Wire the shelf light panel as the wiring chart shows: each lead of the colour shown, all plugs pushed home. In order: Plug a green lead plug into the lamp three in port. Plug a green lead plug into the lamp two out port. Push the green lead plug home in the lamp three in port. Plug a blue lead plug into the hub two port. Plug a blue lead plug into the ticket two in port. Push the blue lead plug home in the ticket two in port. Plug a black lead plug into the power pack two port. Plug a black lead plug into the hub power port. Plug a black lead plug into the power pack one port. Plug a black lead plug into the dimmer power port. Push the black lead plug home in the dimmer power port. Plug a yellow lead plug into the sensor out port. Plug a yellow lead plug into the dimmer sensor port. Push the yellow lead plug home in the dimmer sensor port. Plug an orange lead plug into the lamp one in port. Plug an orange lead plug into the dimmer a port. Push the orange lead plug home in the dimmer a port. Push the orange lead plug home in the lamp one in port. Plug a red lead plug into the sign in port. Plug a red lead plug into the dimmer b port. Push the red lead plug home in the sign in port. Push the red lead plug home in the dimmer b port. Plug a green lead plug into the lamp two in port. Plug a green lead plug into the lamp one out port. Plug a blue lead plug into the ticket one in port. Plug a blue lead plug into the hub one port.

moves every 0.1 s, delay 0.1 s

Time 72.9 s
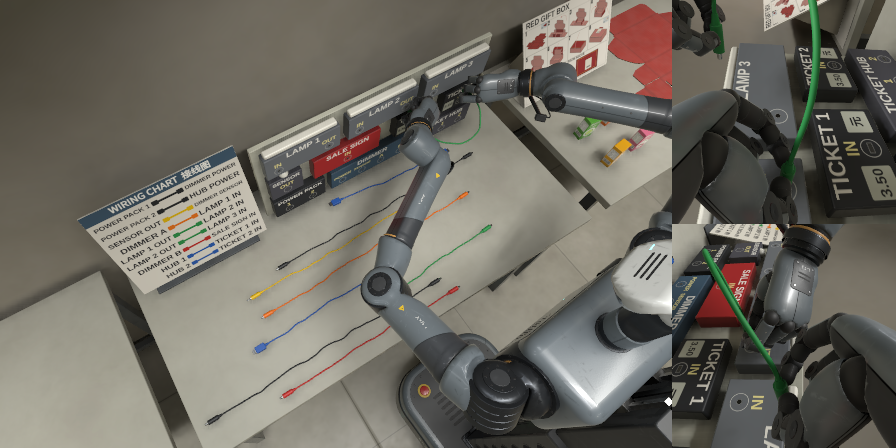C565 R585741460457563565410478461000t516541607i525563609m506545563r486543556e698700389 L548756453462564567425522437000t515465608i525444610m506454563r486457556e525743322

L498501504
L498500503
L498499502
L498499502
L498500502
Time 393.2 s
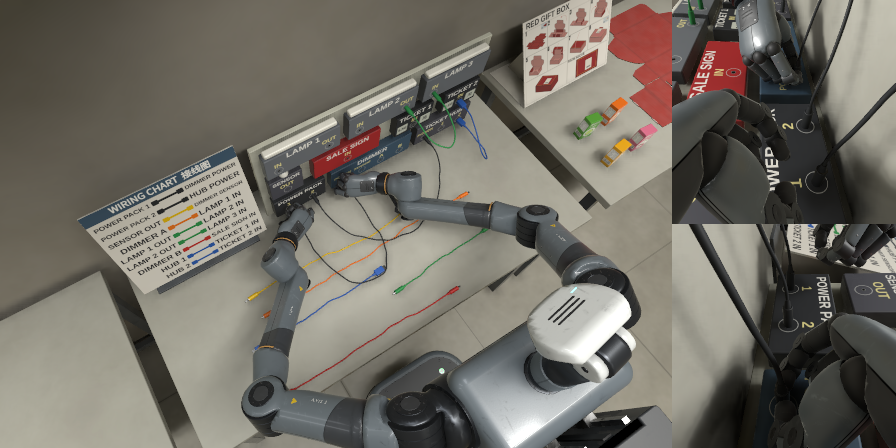C565 R504812432455560566411477460000t517534607i525556609m506545564r486542557e621762371 L466800397462563568424521438009t517471608i526436609m506456574r487460567e466748266

R501500501
hold
R501500501
hold
hold
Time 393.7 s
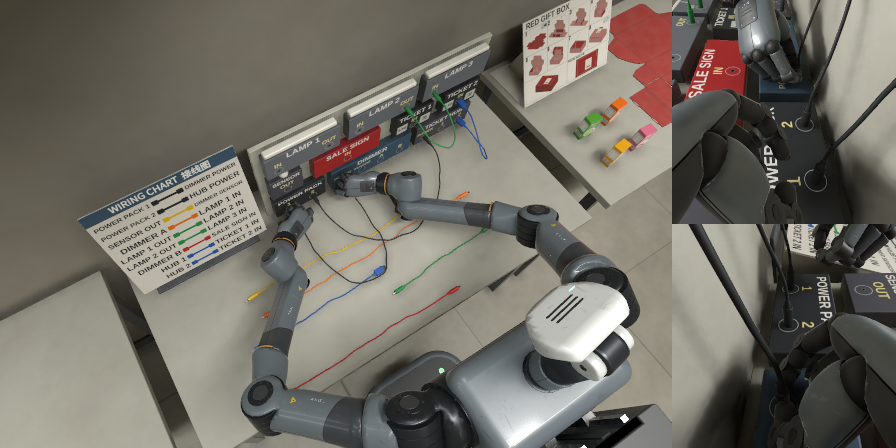C565 R504812432455560566411477460000t517534607i525556609m506545564r486542557e621763371 L465800397462563568424521438009t517471608i526436609m506456574r487460567e466748266

Rt503512494i499487491
Rt500501500i500499500
Rt500499500i500501500
Rt500498500i500502500
Rt500497500i500502500
Rt500497500i500503500
Rt501495500i501507500m500499504r500499504
Rt501497500i501507499m500500506r500498506
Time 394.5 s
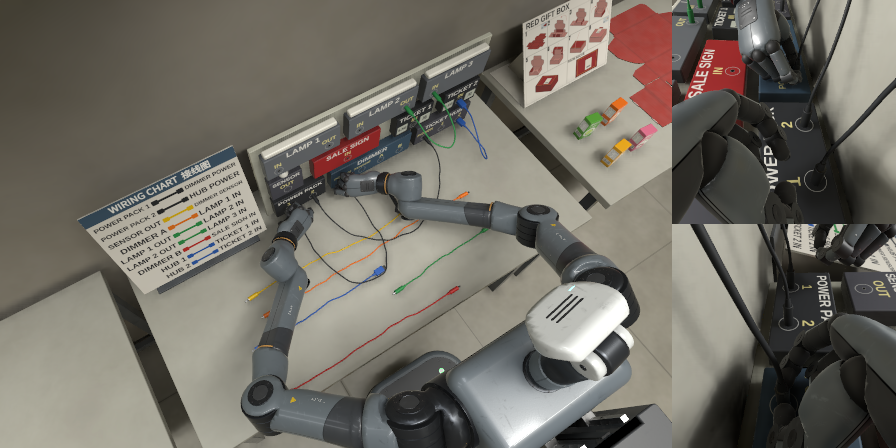C565 R505812432455560566411477460005t517531608i525559610m506545564r486542557e621763371 L465800397462563568424521438009t517471608i526436609m506456574r487460567e466748266

Ri500504499m500500506r500498507
Rm500500506r500499505
R504494496i500499500m500499505r500500504
R510485490m500499504
R516479487r500500502
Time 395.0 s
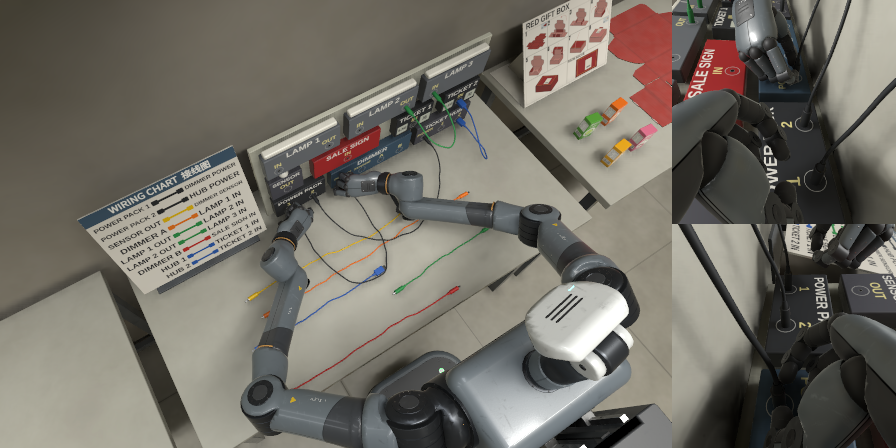C565 R506810431455560566411477460010t517528608i526564609m506544573r487540565e623762371 L465800397462563568424521438009t517471608i526436609m506456574r487460567e466748266

R519479487
R516485491
R507493496
hold
hold
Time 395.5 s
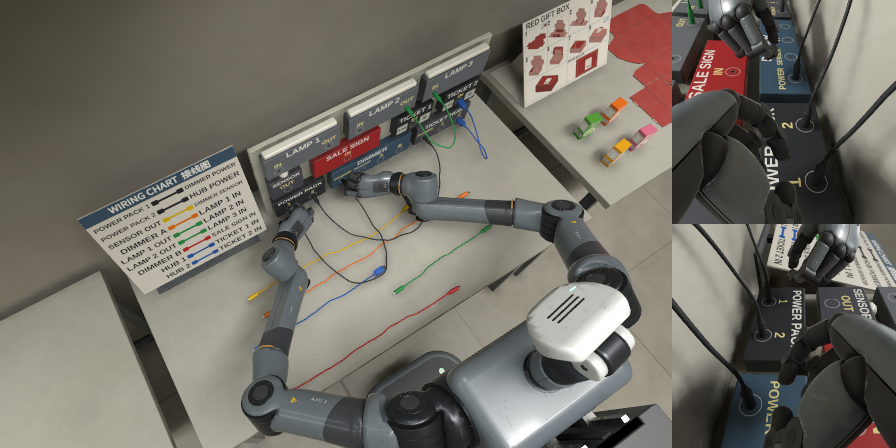C565 R513802426455560566411477460009t517528608i526564609m506544575r487540567e635759373 L465800397462563568424521438009t517471608i526436609m506456574r487460567e466748266

hold
R504500490500503500500i500501500 L506500495500495500500t500501500i500499500
R508500480500507500500 L512500489500490500500
R511499471500510500500 L516500484500487500500t500501500
R512498467500512500500 L516499481501484500500e533551476
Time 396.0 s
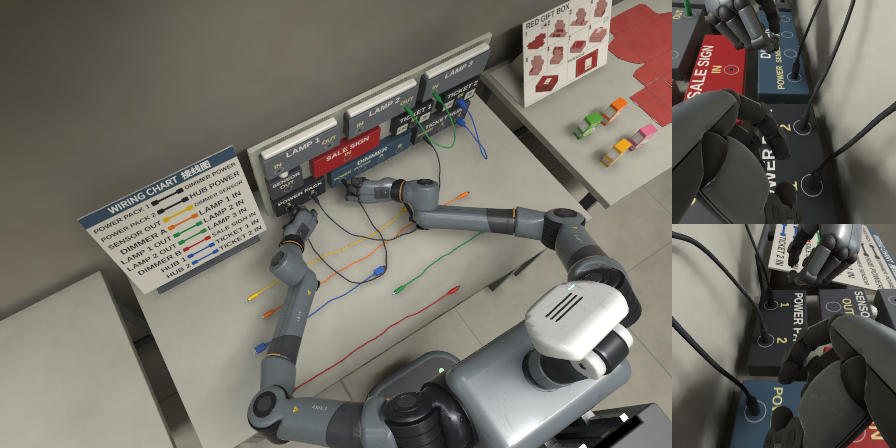C565 R515803421460560569409477466010t517528608i526565609m506544575r487540567e638764369 L468800394456563564431521431010t517472608i526435609m506456574r487460567e469755262

R513499466501512500500 L516500480501482501500
R514500465501512500500 L515501480500482501500
R514500465500513500500 L516500481500482501500
R513500467500513500500 L516500481500482501500
R510500472500510500500 L514500484501485501500
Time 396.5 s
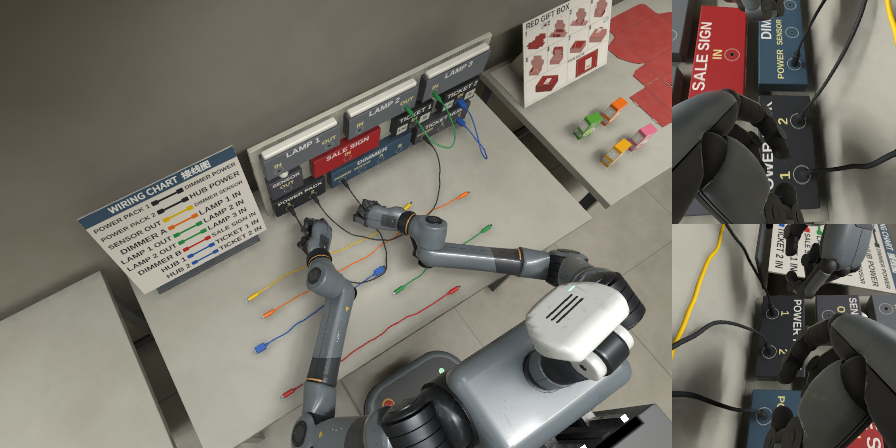C565 R523802402477560576403478488010t517528608i526565609m506544575r487540567e643781350 L476801383437563546457521412010t517472608i526435609m506456574r487460567e488779252

R507500478500508500500 L512500488501489500500
R504500488 L507500494500494500500
hold
hold
hold
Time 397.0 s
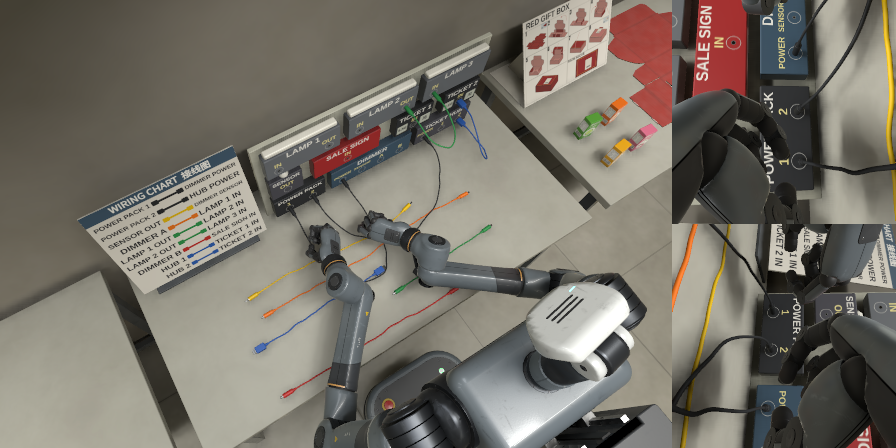C565 R526802394484560578403477498010t518528608i526565609m506544575r487540567e643786339 L480801378431562537469522407010t517472608i526435609m506456574r487460567e500786250

hold
hold
L501500500
L501499499
L501499499
hold
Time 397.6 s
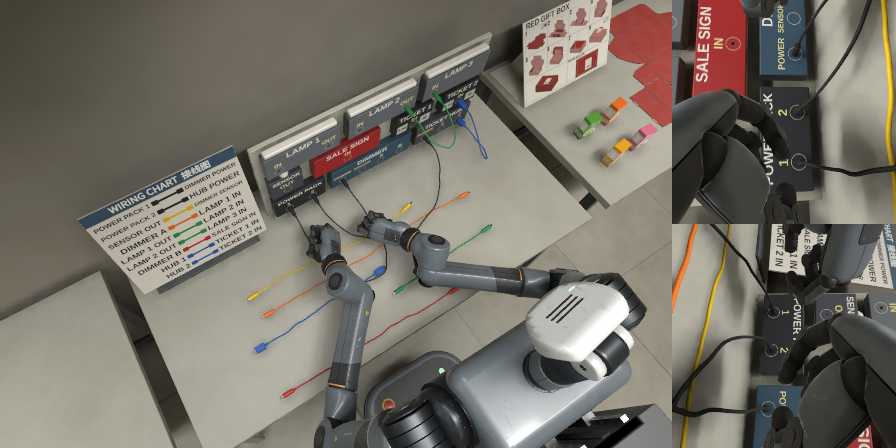C565 R526802394484560578403478497010t518528608i526565609m506544575r487540567e643786339 L480800378431562538469522407010t517472608i526435609m506456574r487460567e500786250

hold
B500500498
B500500493
B500500484
B500500474
R501500500 L501500501 B500500465
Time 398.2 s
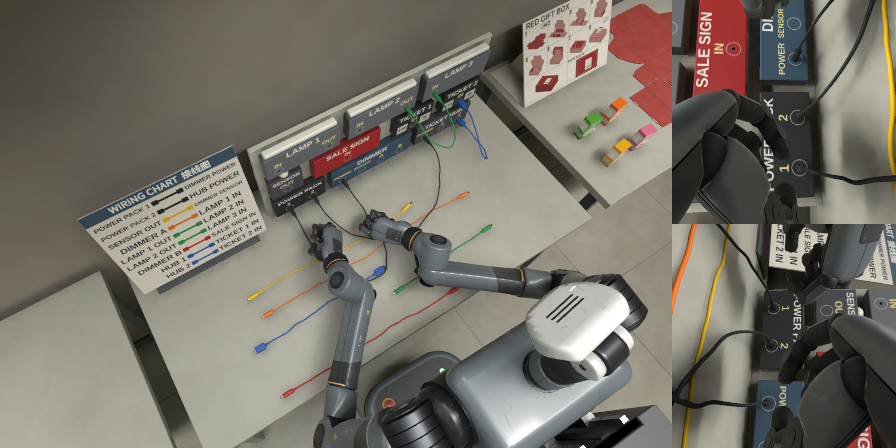C565 R528802395486560579403478499010t518528608i526565609m506544575r487540567e644786338 L483800380432562539467522408010t517472608i526435609m506456574r487460567e499786252

B500500459
R501500500 B500500452
L501500500 B500500446
R501500500500501500500 B500500440
B500500435
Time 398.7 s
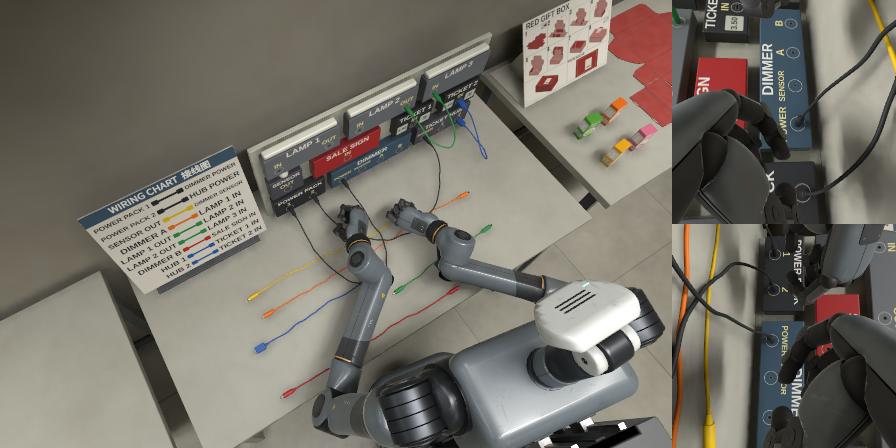C565 R551802404499560580404478515010t518528608i526565609m506544575r487540567e656786328 L503801396440562550452522415010t517472608i526435609m506456574r487460567e499786267

L501499500 B500500429
B500500425
B500500422
B500500420
R501499500 L500500500 B500500418
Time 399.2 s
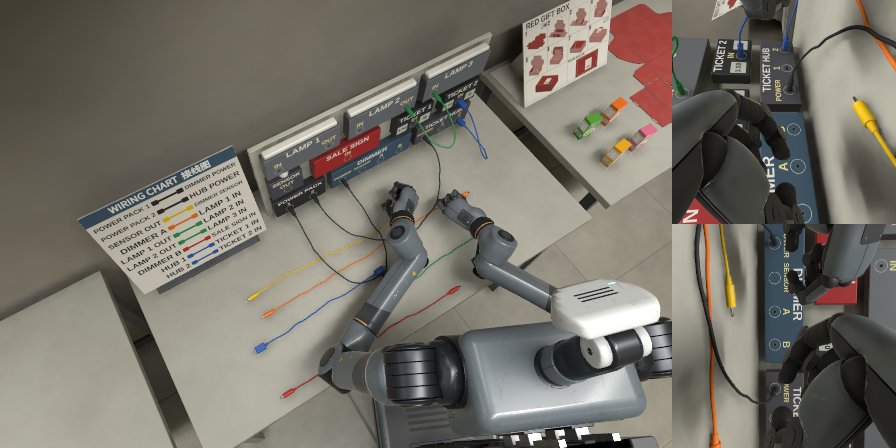C565 R590803409521560577412478542010t518528608i526565609m506544575r487540567e670786308 L542800415455562564431522431010t517472608i526435609m506456574r487460567e503786292

B500500418
B501500418
B501500420
B500500422
B500500425
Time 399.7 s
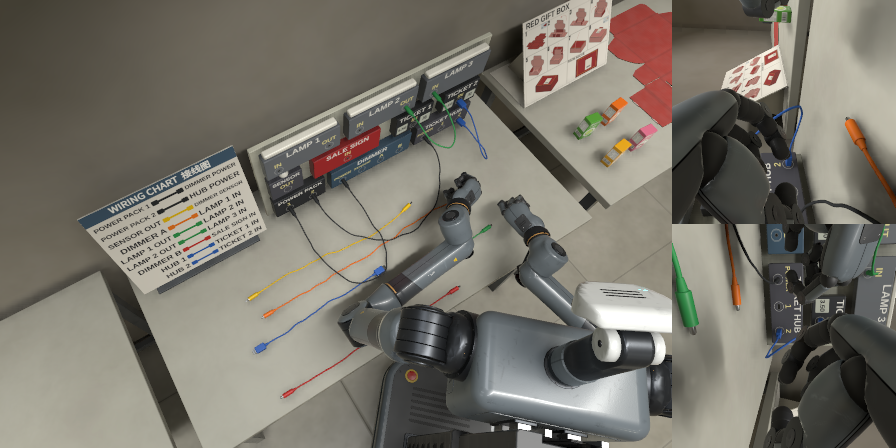C565 R634802402544560567429478567010t518528608i526565609m506544575r487540567e679786281 L590800423477562575413522455010t517472608i526435609m506456574r487460567e515786318

R499500499 B500500429
B500500433
B500500439
B500500445
B500500452
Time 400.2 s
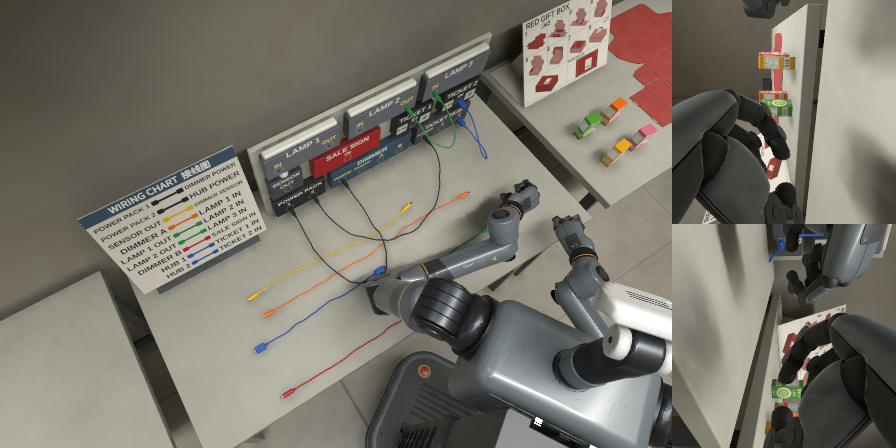C565 R669803386560560553449478583010t518528608i526565609m506544575r487540567e680786257 L632800417498562578404522480010t517472608i526435609m506456574r487460567e531786336

L499500500 B500500459
R499499501 B500500467
B500500475
L499500501 B500500483
R499500501 L498500501 B500500491
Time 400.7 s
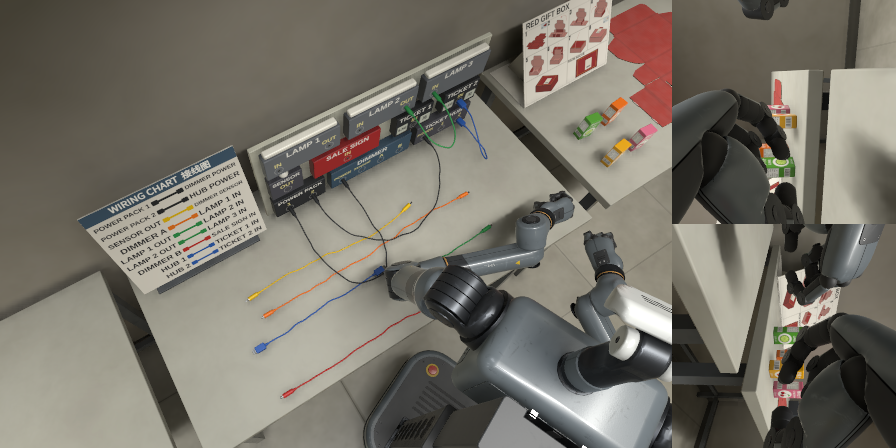C565 R685802373567560544462478590010t518528608i526565609m506544575r487540567e678786244 L653801409509562578403522494010t517472608i526435609m506456574r487460567e542786344

B498500497
R499500500 B490500500
B478500501
B466500501
B456500501
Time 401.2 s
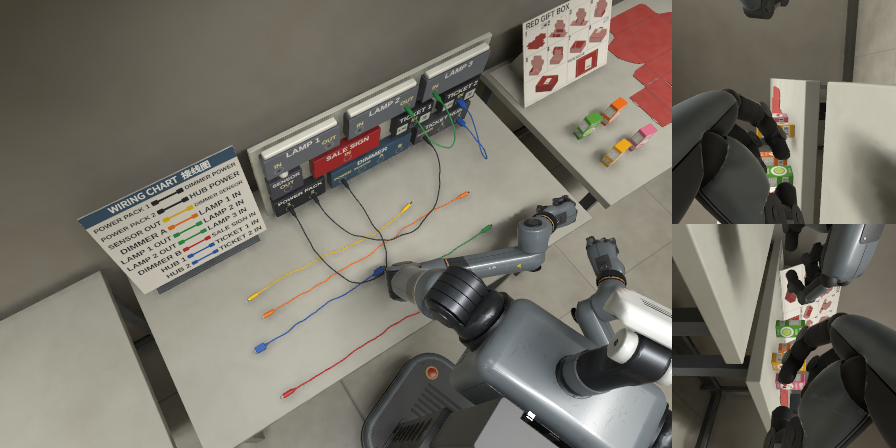C565 R685803369568561542464478590010t518528608i526565609m506544575r487540567e674786239 L653801405510563577402521496010t517472608i526435609m506456574r487460567e540786341

B448500501
B442500501
R500500500500499500500 B438500500
R500499499 B436500500
B437500500
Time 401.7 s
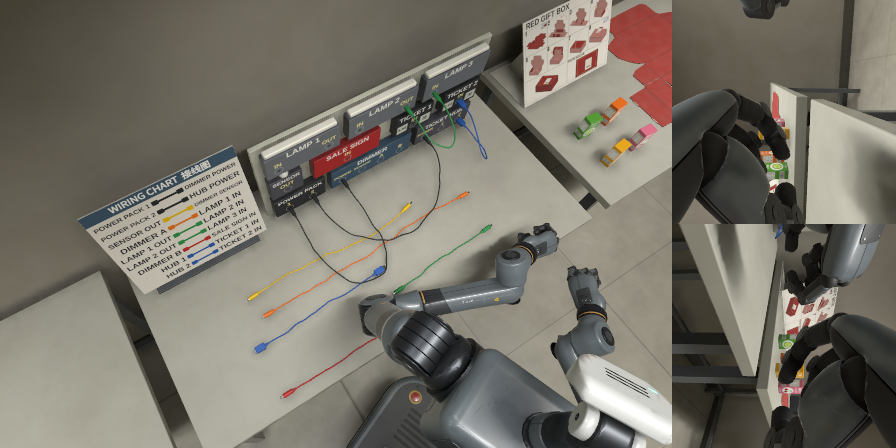C565 R666803345567560543463478590010t518528608i526565609m506544575r487540567e657786216 L635801382511562577402522496010t517472608i526435609m506456574r487460567e522786318

B439500500
B444500499
B451500499
B460500499
B470500500
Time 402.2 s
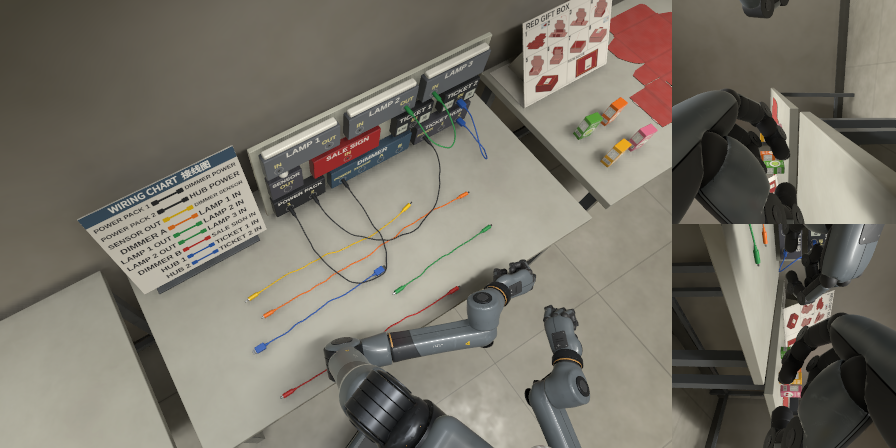C565 R646802319567560543463478590010t518528608i526565609m506544575r487540567e637786191 L615800356511562578402522496010t517472608i526435609m506456574r487460567e503786293

B482500500
B493500501
B499500504
B502500511
B502500520
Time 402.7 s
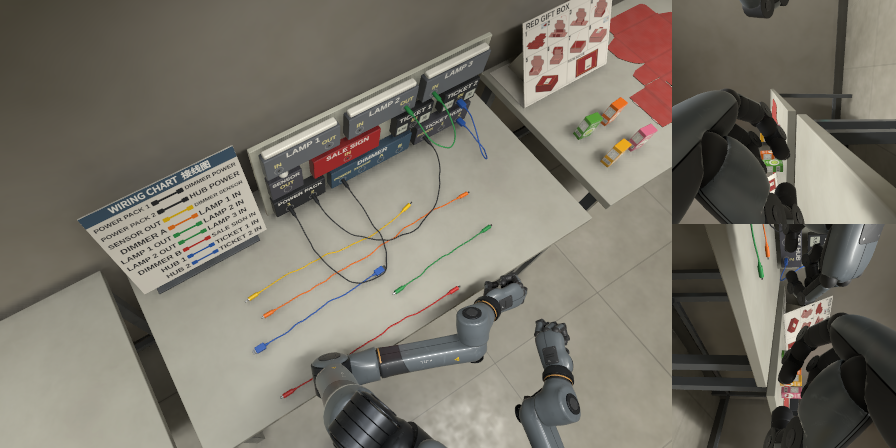C565 R640802313567560543462478590010t518528608i526565609m506544575r487540567e631786184 L609800349510562578402522496010t517472608i526435609m506456574r487460567e497786285

R498499500 B502500530
L498499500 B503500538
R499500501 B504500544
B504500550
B505500557
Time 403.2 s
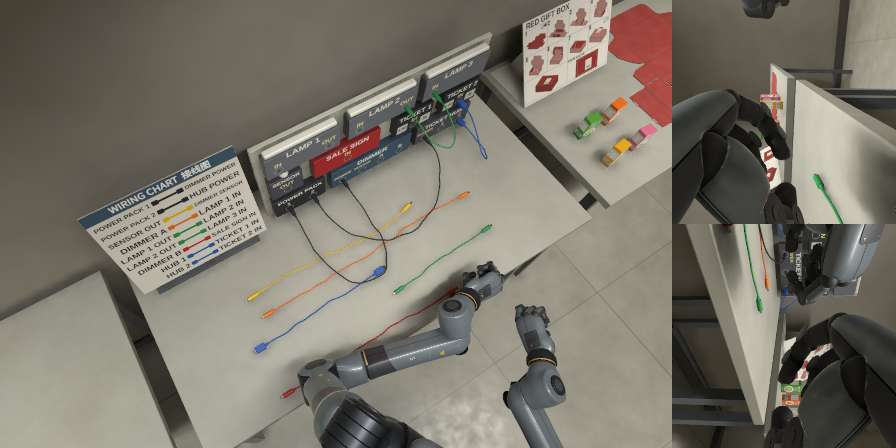C565 R628802325562560551452478585010t518528608i526565609m506544575r487540567e634786196 L592800357501562578404522484010t517472608i526435609m506456574r487460567e488786281

B506500563
R499500500 L499500500 B506500568
B506501572
R499500500 L499500500 B506501576
B507501579
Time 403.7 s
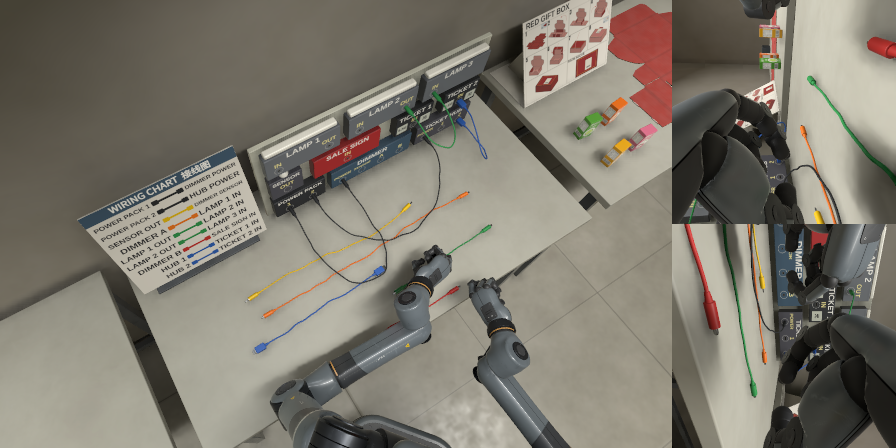C565 R598803344547560564433478571010t518528608i526565609m506544575r487540567e636786221 L556801367482562576410522461010t517472608i526435609m506456574r487460567e474786267

B507501581
B507501582
B507501581
L500499500500499500500 B507501580
B506501579
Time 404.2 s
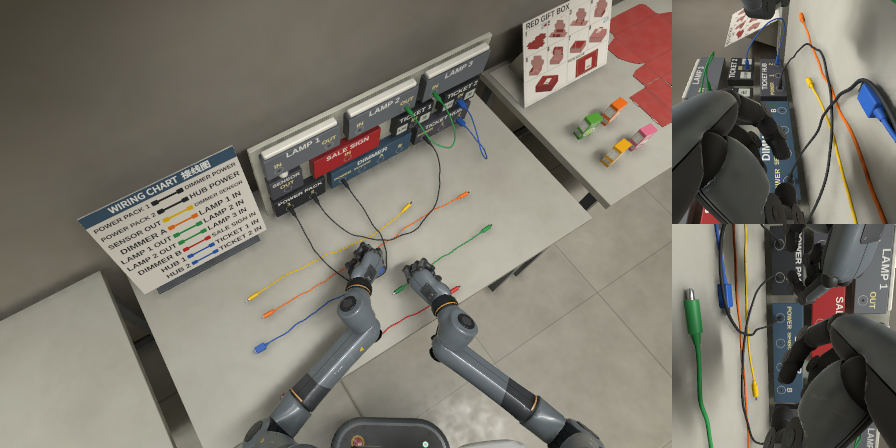C565 R555803358526560576414478547010t518528608i526565609m506544575r487540567e629786252 L508801367460562567426522436010t517472608i526435609m506456574r487460567e460786246

B506501576
L500500499 B506501573
B506501568
B506501564
B505501558
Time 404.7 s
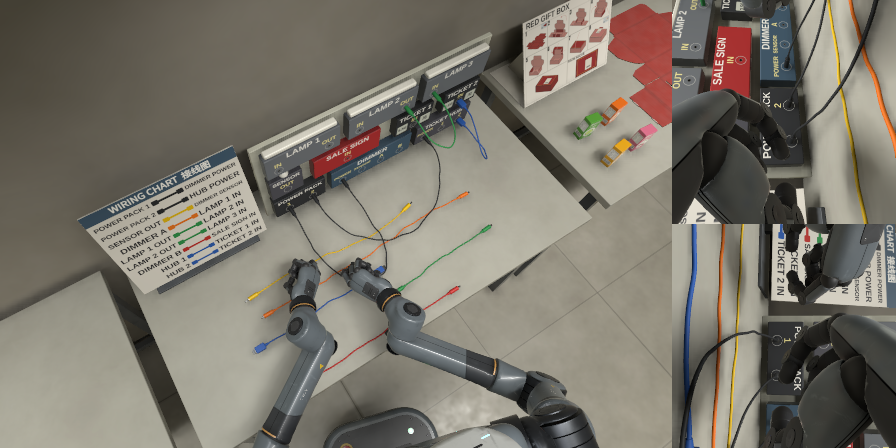C565 R513803358503560580405478520010t518528608i526565609m506544575r487540567e614786277 L465800352442563552449522417010t517472608i526435609m506456574r487460567e455786224

L501500500 B504501551
R501499500 B503501544
B503501538
L501499501 B503501531
B502501522
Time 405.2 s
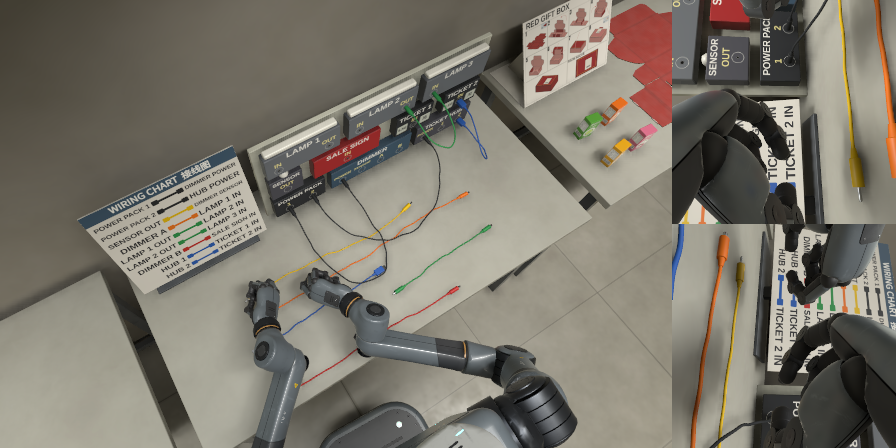C565 R487802351488560579403478502010t518528608i526565609m506544575r487540567e601786291 L441800337433562540465522409010t517472608i526435609m506456574r487460567e454786209

L501500501500501500500 B501501513
R502500500 B500501506
hold
hold
hold
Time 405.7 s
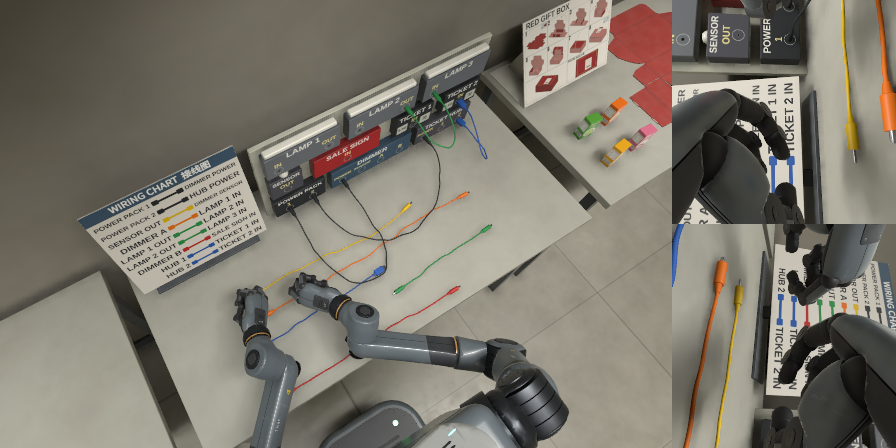C565 R481802349484560578403478497010t518528608i526565609m506544575r487540567e598786294 L435800333432562538469522407010t517472608i526435609m506456574r487460567e454786205

B500500500
Le484491500
Le467480501
L500500500e462474503
Le463472505
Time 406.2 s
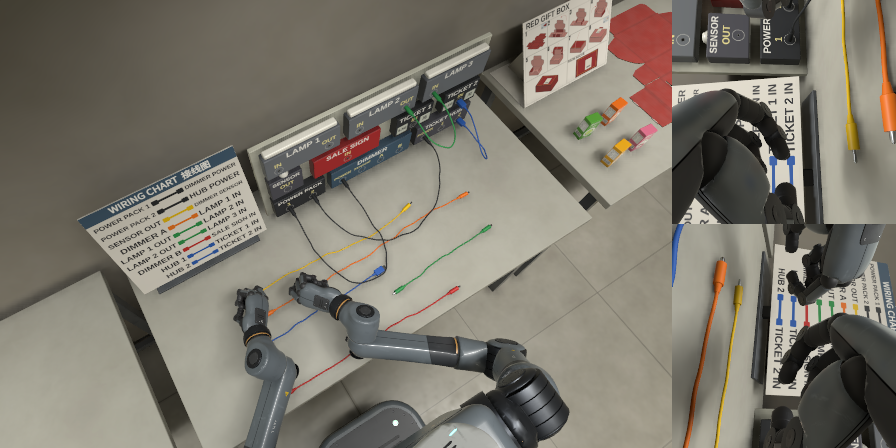C565 R481802349484560578403478497010t518528608i526565609m506544575r487540567e598786294 L435800333431562538469522407010t517472608i526435609m506456574r487460567e448782205

Le465470507
Le468468509
Le472467511
Le475466512
Le478466513
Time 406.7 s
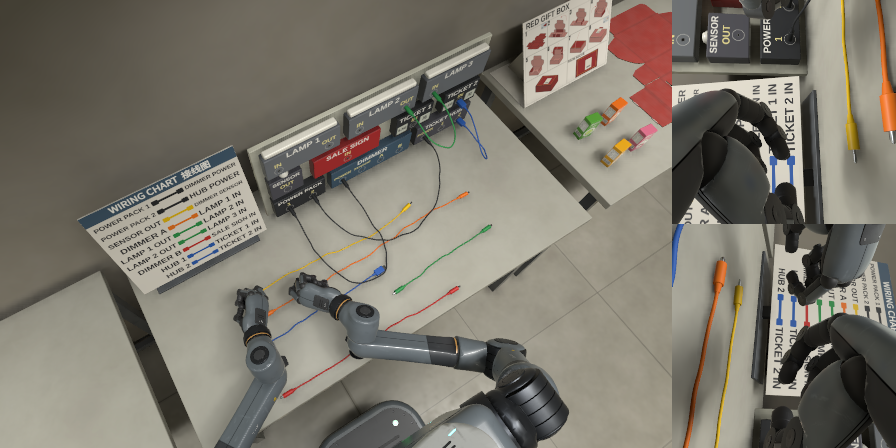C565 R481802349484560578403478497010t518528608i526565609m506544575r487540567e598786294 L435800333431562538469522407010t517472608i526435609m506456574r487460567e430765210

L500500500e481467514
Le484467516
Le486467517
Le489468517
Le492468519
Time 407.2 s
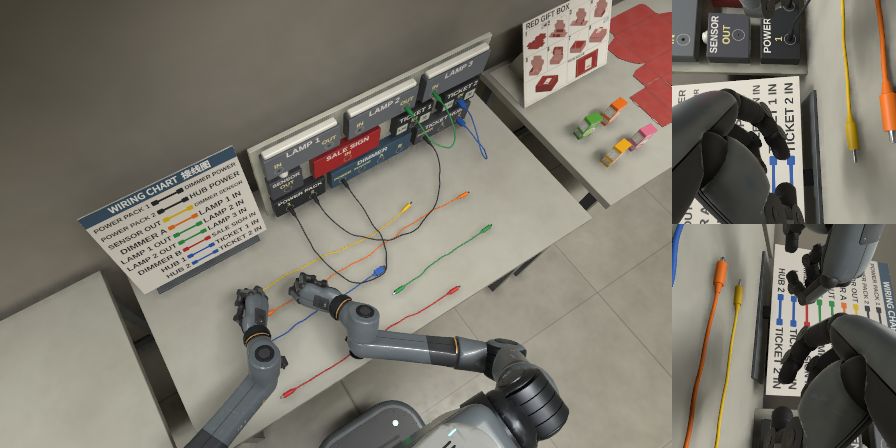C565 R481803349484560578403478497010t518528608i526565609m506544575r487540567e598786294 L435800333432562538469522407010t517472608i526435609m506456574r487460567e420747218

L500500500e494468519
Le496469519
L500500500500501500500e498470519
Le500470519
Le503470522
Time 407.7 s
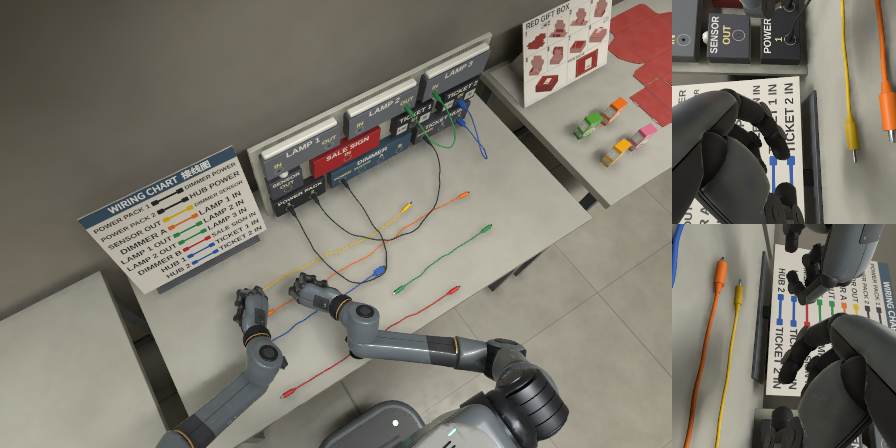C565 R481803349484560578403478497010t518528608i526565609m506544575r487540567e598786294 L435800333432562538469522408010t517472608i526435609m506456574r487460567e417730228

L500500500e505470523
Re500500500 L499500499e508470523
R500500495500503500500 L493496496499496500500e506478514
R500499488500506500500 L484490493499490501500e501485502
R501500481500510500500 L481488491500486500500e500494498
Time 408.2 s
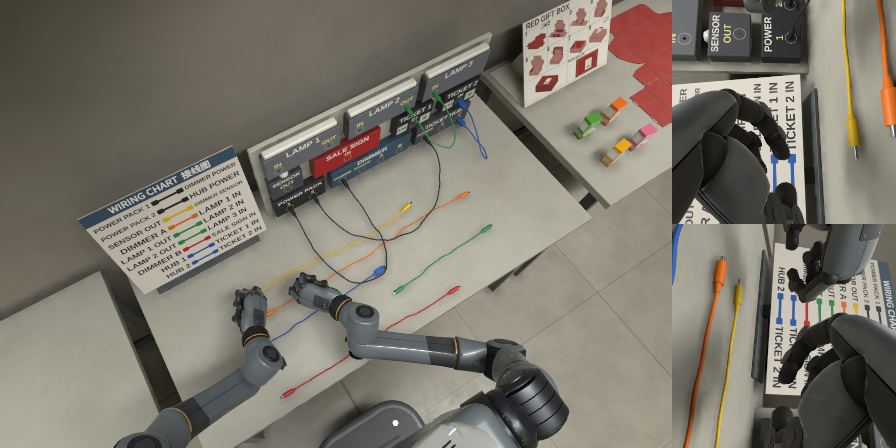C565 R481803348485560578403478499010t518528608i526565609m506544575r487540567e597787293 L434800332431562537471522407010t517472608i526435609m506456574r487460567e419714239

R501500475500512500500 L482488493500483500500e502497503
R502500473500513500500 L486491497500481501500
R503500473499514500500 L492494501500481501500
R503501473499513500500e485505481 L496497503500481501500
R502501473500513499500e486502492 L499498505500481501500
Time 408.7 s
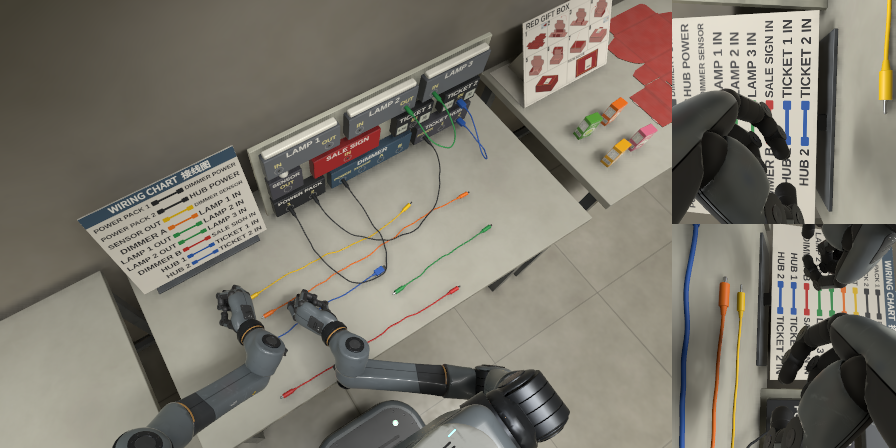C565 R482803335503561579405477521010t518528608i526565609m506544575r487540567e590792279 L425795329423562513501522402010t517472608i526435609m506456574r487460567e420713242

R501501474500513499500e484501498 L503501507500481501500
R500500476499513500500e481500499 L506503509500481500500
R500500500500500500500e500500500 L500500500500500500500
hold
hold
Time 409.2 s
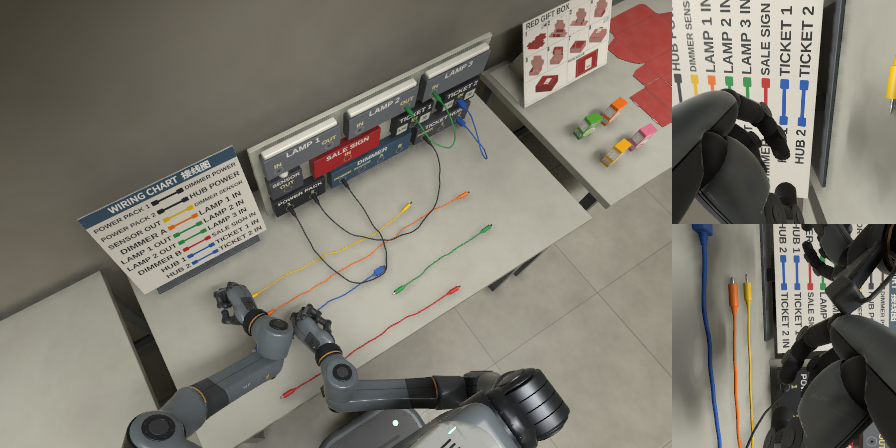C565 R485804327516563576410477538010t518528608i526565609m506544575r487540567e586793277 L424796329423563503514521403010t517472608i526435609m506456574r487460567e422715245

hold
hold
R502500502
R509499511 L500500499500498500500
R518498524500501500500 L502500501500498500500
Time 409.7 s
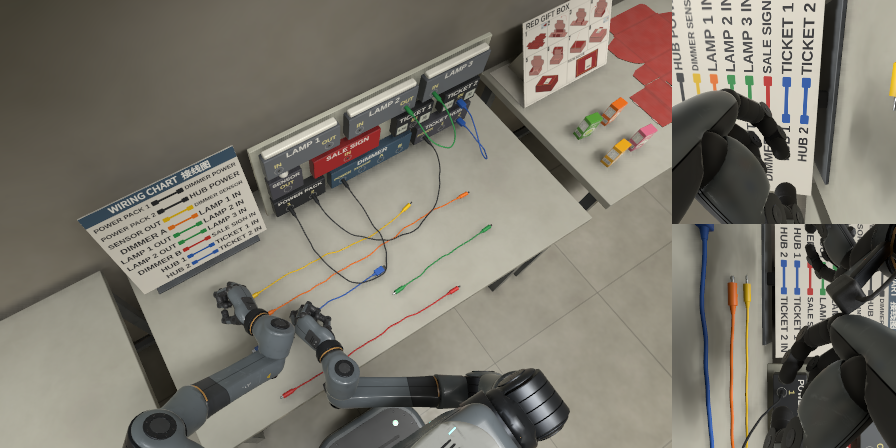C565 R485803328516561578409478536010t518528608i526565609m506544575r487540567e586793277 L424795329421562498519521404010t517472608i526435609m506456574r487460567e423716248

R526498534500502500500 L504501504500497500500
R530498539500503500500 L505502505500495500500
R531498540 L506503506500494501500
R531497540500502500500 L507504507500493501500
R531497540500503500500e522491514 L509505508500491500500
